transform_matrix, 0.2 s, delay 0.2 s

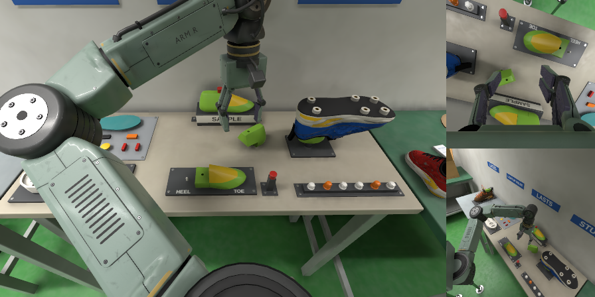R 630 96 144, -9 -6 -99, -55 84 0, 74. Base. Head 17 47. Camera 232 23 469, 65 20 -73, 29 -96 0
matrix: -0.830 -0.550 -0.095 0.630 -0.547 0.835 -0.062 0.096 0.113 0.001 -0.994 0.144; gripper: 0.074
base: 0.000 0.000 0.000
head: 0.291 0.820

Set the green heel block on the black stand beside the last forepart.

matrix: -0.959 -0.270 -0.080 0.657 -0.270 0.963 -0.020 0.085 0.083 0.002 -0.997 0.143
head: 0.289 0.819
